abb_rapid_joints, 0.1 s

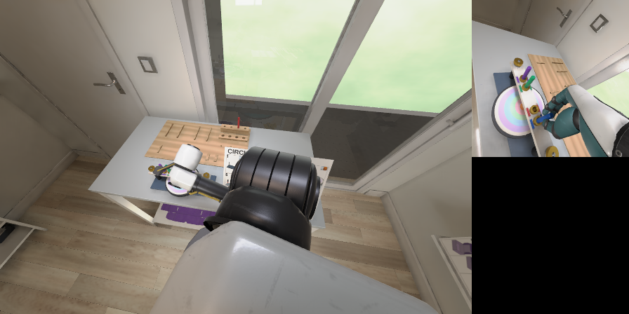R joints -9 15 125 -9 -87 41, 365 -338 956, 0 0 -100, 80 -59 0, 5, tips 14 34 124, 24 53 126, 6 55 125, -10 43 56, -22 42 51. Torso joints 455. Base. Head -67 53. Camera 19 -72 1549, 23 -55 -80, -92 -39 0
MoveAbsJ [-9.0,15.1,125.0,-9.3,-87.4,40.7], vmax, fine, tool0;
g_MoveTo 5.2;
Set_thumb [14.4,33.9,124.2];
Set_index [24.5,53.3,126.0];
Set_middle [5.9,54.8,125.5];
Set_ring [-10.2,42.7,56.0];
Set_little [-22.0,42.0,51.3];
Set_torso [455.0];
Set_base [0.0,0.0,0.0];
Set_head [-67.0,53.1];

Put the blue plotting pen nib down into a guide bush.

MoveAbsJ [-4.9,18.5,125.9,-7.0,-93.5,43.5], vmax, fine, tool0;
g_MoveTo 22.2;
Set_thumb [14.4,23.9,124.2];
Set_index [24.5,66.3,125.0];
Set_middle [5.9,67.8,125.5];
Set_ring [-10.2,41.7,58.0];
Set_little [-22.0,41.0,52.3];
Set_base [-0.1,0.0,0.0];
Set_head [-67.0,53.0];
